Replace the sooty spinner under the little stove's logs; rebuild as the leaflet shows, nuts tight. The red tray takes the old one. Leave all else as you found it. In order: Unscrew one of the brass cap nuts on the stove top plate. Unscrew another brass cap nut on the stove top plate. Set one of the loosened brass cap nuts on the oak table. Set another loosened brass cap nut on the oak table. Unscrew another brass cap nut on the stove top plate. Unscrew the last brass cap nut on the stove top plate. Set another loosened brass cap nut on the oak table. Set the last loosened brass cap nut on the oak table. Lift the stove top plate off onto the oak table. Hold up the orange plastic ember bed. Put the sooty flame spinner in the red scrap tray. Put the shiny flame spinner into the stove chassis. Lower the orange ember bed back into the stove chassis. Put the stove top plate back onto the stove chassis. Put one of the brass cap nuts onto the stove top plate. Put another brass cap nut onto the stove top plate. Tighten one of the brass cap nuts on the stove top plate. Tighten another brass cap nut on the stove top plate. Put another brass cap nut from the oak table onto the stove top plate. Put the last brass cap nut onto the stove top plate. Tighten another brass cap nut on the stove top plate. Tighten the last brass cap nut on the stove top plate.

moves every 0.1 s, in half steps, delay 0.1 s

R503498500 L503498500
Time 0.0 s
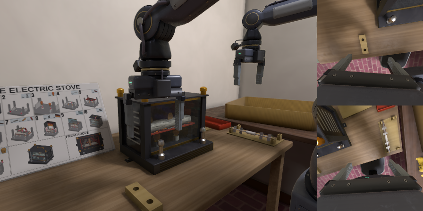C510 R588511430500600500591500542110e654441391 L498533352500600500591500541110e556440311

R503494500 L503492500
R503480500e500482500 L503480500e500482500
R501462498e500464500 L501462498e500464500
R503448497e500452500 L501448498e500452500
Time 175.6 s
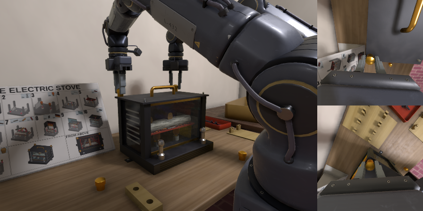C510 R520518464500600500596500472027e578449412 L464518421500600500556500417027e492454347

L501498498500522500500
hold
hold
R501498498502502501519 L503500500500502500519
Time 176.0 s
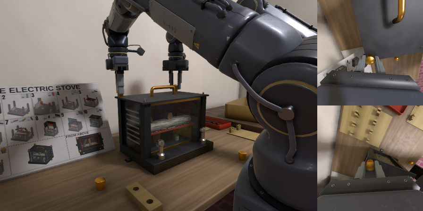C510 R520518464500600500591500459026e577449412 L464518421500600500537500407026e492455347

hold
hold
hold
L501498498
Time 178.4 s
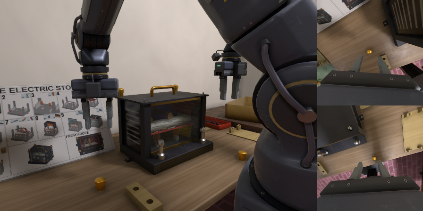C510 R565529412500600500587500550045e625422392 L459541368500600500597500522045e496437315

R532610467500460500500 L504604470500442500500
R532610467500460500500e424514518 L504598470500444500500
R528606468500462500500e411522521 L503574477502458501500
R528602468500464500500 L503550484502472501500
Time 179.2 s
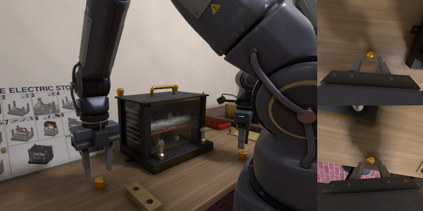C510 R574564402500600500557500582045e598430399 L460564361500600500579500562045e490444323

hold
hold
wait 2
R500500503 L502498501
hold
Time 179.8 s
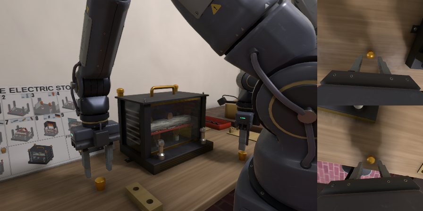C510 R574564402500600500557500582045e596430399 L460564362500600500579500561045e490444323

hold
hold
R502508501 L503508500
R503518503 L504518501
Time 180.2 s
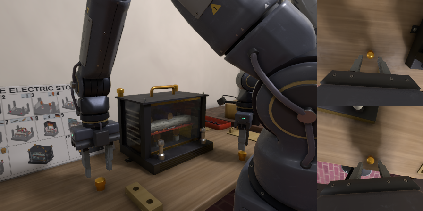C510 R574564402500600500557500582045e596430399 L460564362500600500579500561045e490444323

R503530503 L506528499
R503534500 L504532498
R501532498 L501532498
R500522500 L500524500
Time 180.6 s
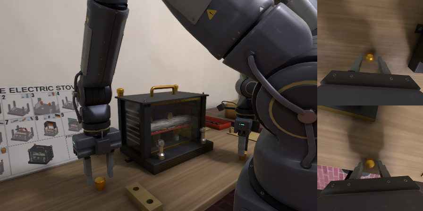C510 R575571403500600500557500582045e589434400 L461570362501600500579500561045e488447325

R502512501 L501512498
R503504500
hold
R501500498498500499460 L503498500502500501460
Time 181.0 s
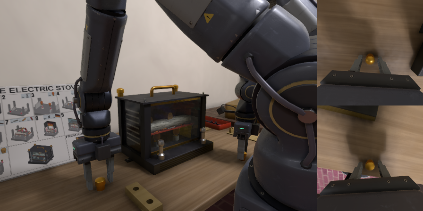C510 R574573403500600500557500582045e585437401 L460573362500600500579500561045e486449327

R501500498498500499460 L502498501502500501460
R501500498500500500460 L500498500499500502460
hold
R503500500500500500463 L503500500500500500467
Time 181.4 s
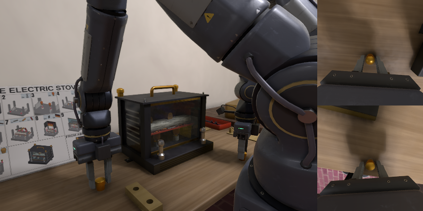C510 R574573403500600500557500582030e585437401 L460573362500600500579500561027e486449327

hold
hold
hold
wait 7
R503480500500484500500 L503482500500488500500e505492491
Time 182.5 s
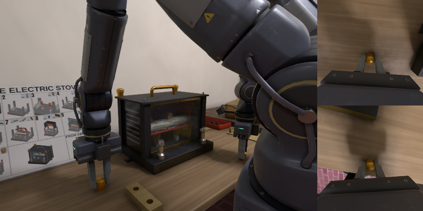C510 R574573403500600500557500582026e585437402 L460573362500600500579500561026e486449327

R503458500500464500500 L503462500500472500500
R499428502499440502500 L503434500500452500500
R494408508499420502500 L503414503500438500500
R484394520502406501500 L508398506500426500500
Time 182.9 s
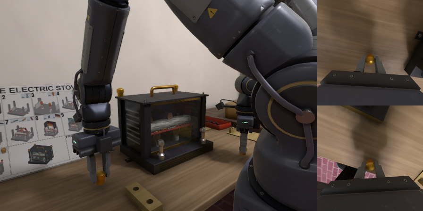C510 R574566403500600499537500593026e596432402 L460566362500600500567500575026e490445325

R477390528502402501500 L511392509500420500500
R472388532500398500500 L514390511500416500500
R472390532500398500500 L513392513500416500500
R469386532500396500500 L513388513500416500500
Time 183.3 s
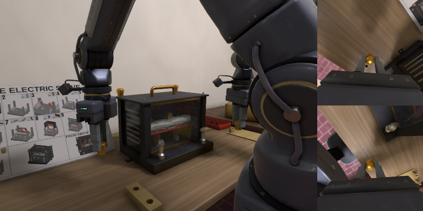C510 R569541409500600500461500592026e626426402 L463542364500600500510500600026e504432319

R471392530500398500500 L516392513498416499500
R467394535500394500500 L522394518498410499500
R462408538500396500500 L528404525500408500500
R451426548500394500500 L538418536500404500500
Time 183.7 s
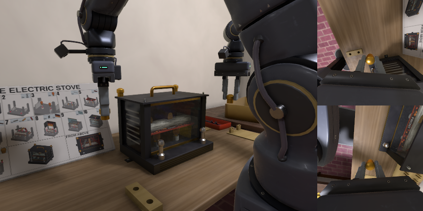C510 R563519416500600500410500543026e631426401 L466520367500600500451500587026e513427314

R442448556500394500500 L552438547500402500500
R430478565500396500500 L566464561500404500500
R430504565500408500500 L574488567500410500500
R450520547502436501500 L577502570498414499500
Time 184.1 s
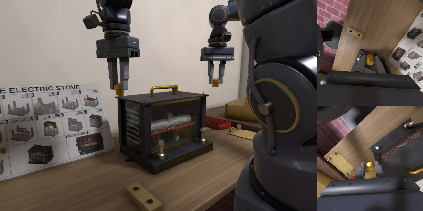C510 R552510426500600499402500480026e625429407 L475510376500600500411500545026e518425316

R477524522502470501500 L569510561500426500500
R493516505502488501500 L552516541500450500500
R498506499 L525520517501476498500
L506516502501492498500
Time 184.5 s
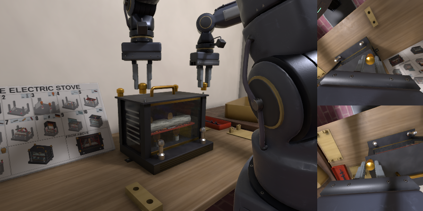C510 R545514433501600500412500452026e617433414 L489512389500600499400500496026e523425324

hold
hold
hold
L500498500
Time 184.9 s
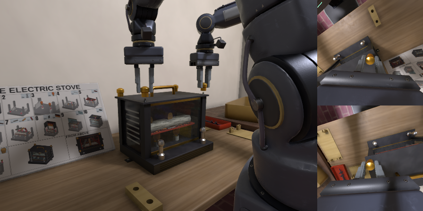C510 R545514433501600500413500451026e617433414 L489514389501600500400500493026e523425325

hold
hold
R501498496
hold
hold
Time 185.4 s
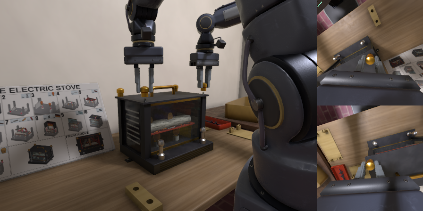C510 R545514433501600500413500451026e617433414 L489514389500600500400500493026e523425325

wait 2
R500500500 L503500497
R500502500 L503502497
R501504498 L501504498
R501506498 L501506498
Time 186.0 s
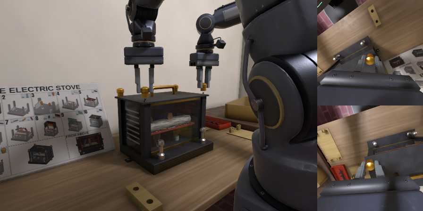C510 R545514432501600500413500451026e617433414 L489514389500600500400500493026e523425325

R501508498 L501508498
R501508498 L501508498
R501508498 L501508498
R501506498 L501506498
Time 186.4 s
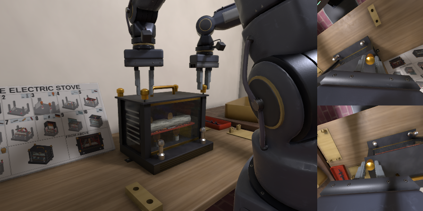C510 R545516432501600500413500451026e617433415 L489516389500600500400500493026e523425326

L501504498
R501500498
hold
hold
R501500498500548503500 L501502498502546501500
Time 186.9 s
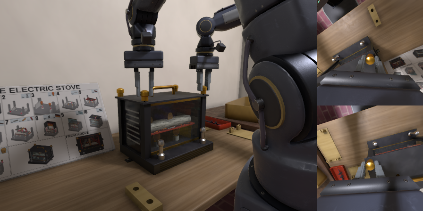C510 R545517432501600500413500451026e617433415 L489517389500600500400500493026e523425326

R501500498502594501500 L501502498502592501500
R501500498500616500500 L501502498502616501500
R501500498500618500500 L501502498502622501500
R501500498500618500500 L501502498502622501500
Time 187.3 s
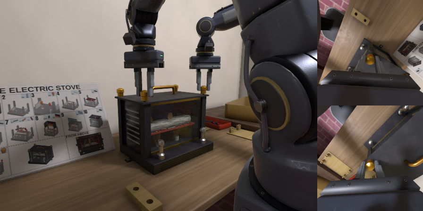C510 R545517432500600500401500511026e616432412 L489517389500600500414500551026e520426324

R501500498500620500500 L501502498502620501500
R501500498500620500500 L501502498502620501500
R501502498500620500500 L501502498502622501500
R501500498500620500500 L501502498502622501500
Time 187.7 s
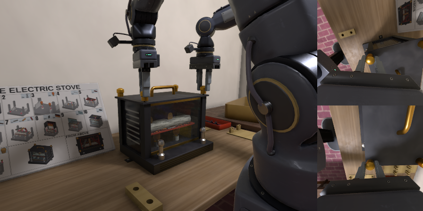C510 R545517433500600500451500587026e613430408 L489517389500600500491500600026e515427322

R501500498500616500500e485490478 L501502498500618500500
R501500498500618500500 L501502498500620500500
R501500498500618500500 L501502498501620498500
R501500498500618500500 L501502498501618498500
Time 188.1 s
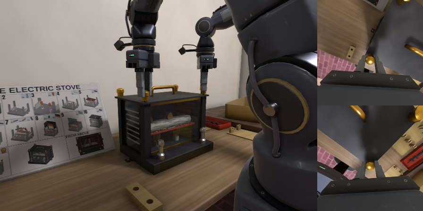C510 R545517433500600500522500598026e611428404 L489517389500600500560500580026e513428321

R501500498500618500500 L503502497501618498500
R501500498500618500500 L503502497503620500500
R501500498500618500500 L503502497501622498500
R501500498500616500500 L503502497500618500500
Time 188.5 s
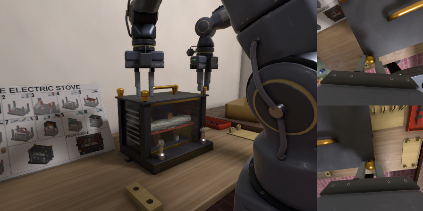C510 R545517433500600500587500549026e609427400 L489517389500600500600500510026e509429319

R501500498500618500500 L503502497500620500500
R501500498500620500500 L501502498500620500500
R501502498500620500500 L501502498500622500500
R501500498500616500500 L501502498500618500500
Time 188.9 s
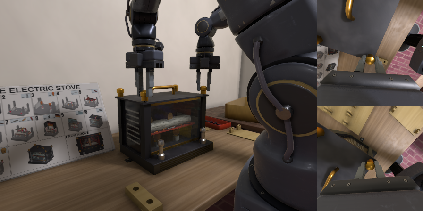C510 R545517433500600500595500469026e606426396 L489517389500600500574500433026e506430317

R501500498500618500500 L501502498500620500500e475514493
R501500498500618500500 L501502498500620500500
R500500497500620500500 L501502498500622500500
R500502497500620500500 L501502498500622500500
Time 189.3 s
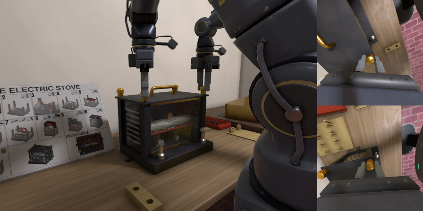C510 R545517433500600500541500409026e602425391 L489517389500600500500500400026e502433316

R501502498500610500510 L501502498500612500510
R501502498500572500500 L501502498500574500500
R501502498500530500500 L501502498500532500500
R501500498500508500500 L501502498500510500500
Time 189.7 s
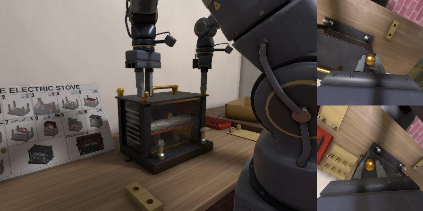C510 R545517432500600500479500402036e598425386 L489517389500600500440500420026e499435315

R501498498500496500500 L501502498500496500500
R501498498500454500500 L503500500500456500500
R503498500500410500500 L504498498500412500500
R503498500499386502500 L503498500500386500500
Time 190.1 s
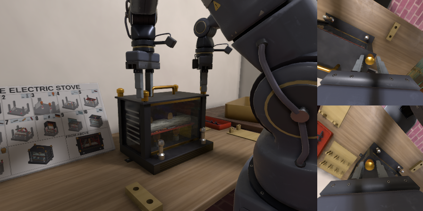C510 R544518432501600500498500400036e598425386 L489517389500600500456500410036e499434315

R503498500499384502500 L501498498500382500500
R503500500500384500500 L501498498499384502500
R501500498502384501500 L501498498499384502500
R501500498500382500500 L501498498500382500500
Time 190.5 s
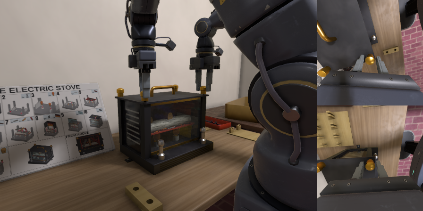C510 R545518432501600500572499431036e603425392 L489517389500600500536500407036e503432316

R501498498500382500500 L501498498500382500500
R501498498500382500500 L501500498500382500500
R501498498500380500500 L503500500500380500500
R503500500500382500500 L503498500500382500500
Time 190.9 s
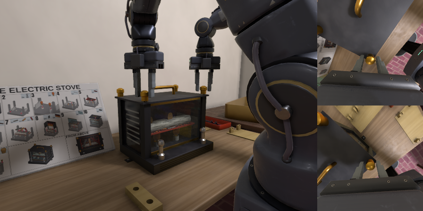C510 R545517432500600500600500507036e607426397 L489517389500600500593500464036e506430318

R501498498500382500500 L503498500500382500500
R501498498500382500500 L501498498500382500500
R501498498500384500500 L501498498500384500500
R503500500500380500500 L501498498500380500500
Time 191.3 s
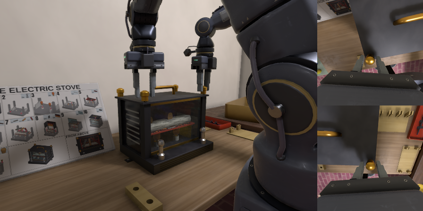C510 R545517432500600500554500584036e610428403 L489517389500600500584500554036e511428319

R503500500500382500500 L503498500500380500500
R501500498500380500500 L501500498500380500500
R501498498500382500500 L501500498500384500500
R501498498500382500500 L501500498500382500500
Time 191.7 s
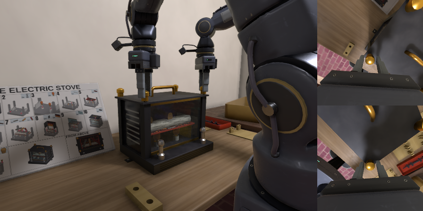C510 R545517433500600500483500598036e612429406 L489517389500600500525500597036e513427321

R501500498500384500500 L501498498500384500500
R501500498500382500500e506506512 L501498498500382500500
R501500498500380500500 L501498498500380500500
R501498498500382500500 L501500498500382500500
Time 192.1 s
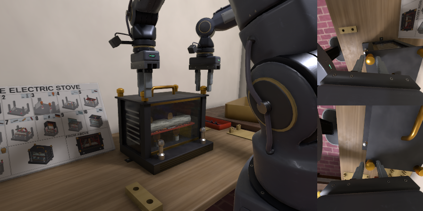C510 R545518433500600500416500553036e614430409 L489517389500600500446500584036e517426323

R501498498500382500500 L501498498500382500500
R501498498500382500500 L501498498500382500500
R503498497499390502464 L501498498500390500464
R501498498499428502500 L501500498500428500500
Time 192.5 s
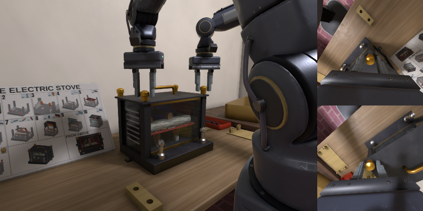C510 R545517433501600500403501474036e616432413 L489517389500600500401500517036e521426325

R501500498502466501500 L501500498500466500500
hold
hold
hold
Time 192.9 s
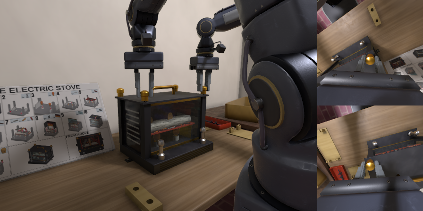C510 R545518433500600500413500452026e617433414 L489517389500600500400500493026e523425326

hold
R501498498500500500500
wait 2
R501498498500546500500 L501498498500546500500
R501498498500592500500 L501500498500592500500
R501498498500616500500 L501498498500616500500
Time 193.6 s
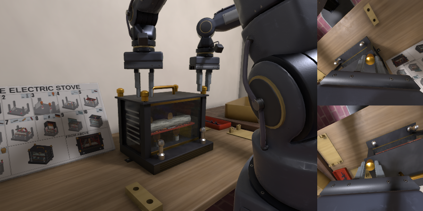C510 R545518433500600500402500480026e616432413 L489517389500600500403500523026e521426325

R501498498500620500500 L501498498500618500500
R501498498500620500500 L501498498502620501500
R501498498500620500500 L501498498502620501500
R501498498500616500500 L501498498500618500500
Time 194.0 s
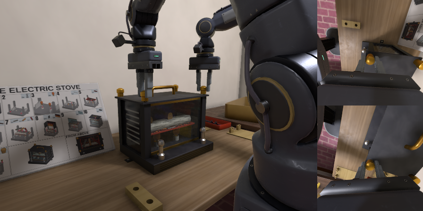C510 R545518433500600500414500551026e615431410 L489517389500600500443500582026e518426323

R501498498500618500500 L501498498500618500500
R501498498500618500500 L501498498501618498500
R501498498500620500500 L501498498501618498500
R501498498500620500500 L501498498502620501500
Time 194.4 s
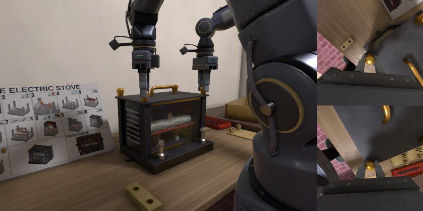C510 R545518433500600500480500598026e612429406 L489517389500600500522500597026e514427322

R501498498500618500500 L501498498502618501500
R501498498500618500500 L501498498501620498500
R501498498500618500500 L501498498501618498500
R501498498500618500500 L501498498501616498500
